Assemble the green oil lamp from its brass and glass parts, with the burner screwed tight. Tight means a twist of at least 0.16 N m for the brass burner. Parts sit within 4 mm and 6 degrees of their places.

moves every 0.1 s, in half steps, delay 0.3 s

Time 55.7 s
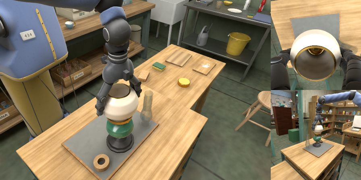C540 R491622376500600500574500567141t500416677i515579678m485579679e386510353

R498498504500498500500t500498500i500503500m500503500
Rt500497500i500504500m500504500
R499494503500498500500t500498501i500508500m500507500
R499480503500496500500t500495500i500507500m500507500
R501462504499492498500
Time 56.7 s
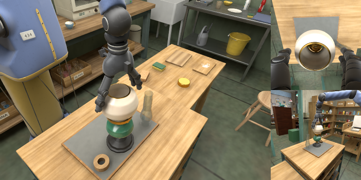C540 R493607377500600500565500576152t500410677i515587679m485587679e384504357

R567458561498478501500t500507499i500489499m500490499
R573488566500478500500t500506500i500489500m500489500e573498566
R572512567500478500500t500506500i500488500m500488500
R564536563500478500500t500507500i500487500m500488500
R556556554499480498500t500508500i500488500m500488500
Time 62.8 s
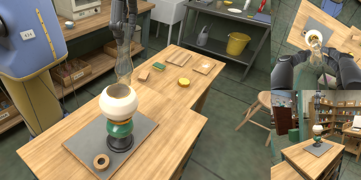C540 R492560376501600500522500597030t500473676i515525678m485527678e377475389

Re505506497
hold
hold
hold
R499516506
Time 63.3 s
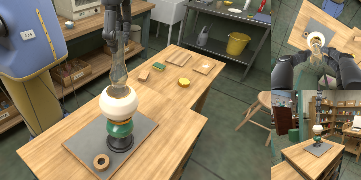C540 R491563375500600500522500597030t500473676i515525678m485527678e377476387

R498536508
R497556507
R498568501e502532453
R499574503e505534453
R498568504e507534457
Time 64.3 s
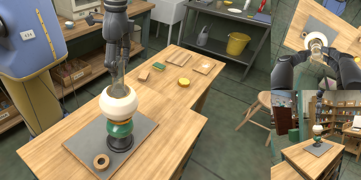C540 R491587376500600500523500597030t500473676i515525678m485527678e378485374

R499498503
R501498504
R499500506
hold
hold
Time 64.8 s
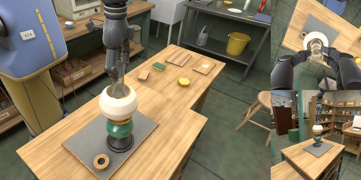C540 R491589376500600500522500597030t500473676i515525678m485527678e378486373

R499496503
hold
hold
R499500503
R499502503
R499504503
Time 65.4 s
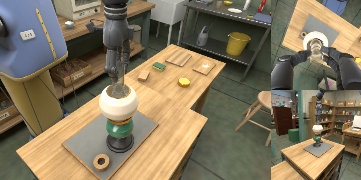C540 R491589376500600500522500597030t500473676i515525678m485527678e378486373

R498506504e505520479
R498508504e507528471
R499510503e508526476
R499508503e507516486
R499508506500500500500e506512491
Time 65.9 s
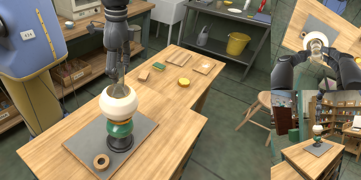C540 R491592376500600500522500597030t500473676i515525678m485527678e379489369

R499508506e506510494
R499508506
R499508503
R499508503
R499496503t500512496i500492497m500488496
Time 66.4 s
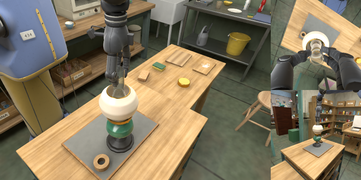C540 R491595376500600500523500597030t500473676i515525678m485527678e379492367

R498496504
hold
hold
hold
hold
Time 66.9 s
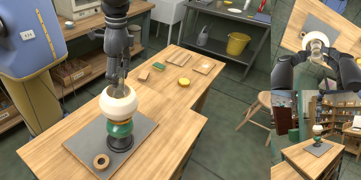C540 R491595376500600500523500597030t500473676i515525677m485527678e379492367

Rt500510497i500493498m500490497
R499498503500498500500t500504499i500497499m500496499
Rt500499500i500501500m500501500
R499496503t500498500i500502500m500502500
R498482504t500497500i500503500m500503500
R499462506t500497500i500504500m500504500
R499438506t500490500i500511500m500510500
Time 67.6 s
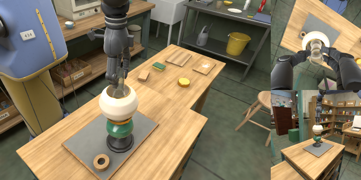C540 R491595376500600500522500598033t500471676i515526677m485528678e380492367

R497426507t500482500i500518501m500517500
R486434514t500476500i500524501m500523500e487472528
R473450525
R451462545i500511500
R434472559
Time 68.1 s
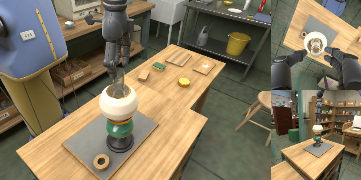C540 R490581377500600500522500598069t500453677i515544678m485545678e377486373

R429480562500498500500e446486488
R436486560e454490490
R455490547e470496491
R471496532e484500491
R487498516e494502494
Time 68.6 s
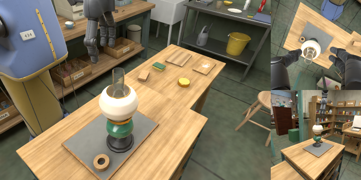C540 R474574390501600499521501598089t500443676i515555678m485555678e363481371

hold
hold
hold
R499498506
hold
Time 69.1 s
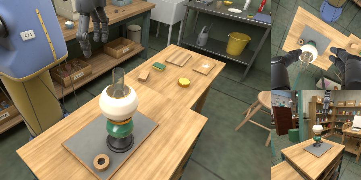C540 R470574394500600500521500598089t500443676i515555678m485555678e360480371

R499498506
R499498506
hold
hold
hold
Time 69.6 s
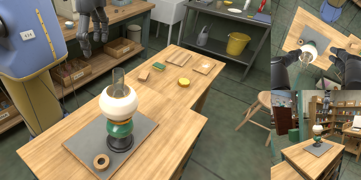C540 R470574394500600500521500598089t500443676i515555678m485555678e360480371

hold
hold
hold
hold
hold
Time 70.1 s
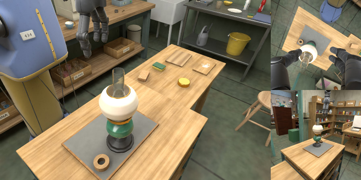C540 R470574394500600500521500598089t500443676i515555678m485555678e360480371

done
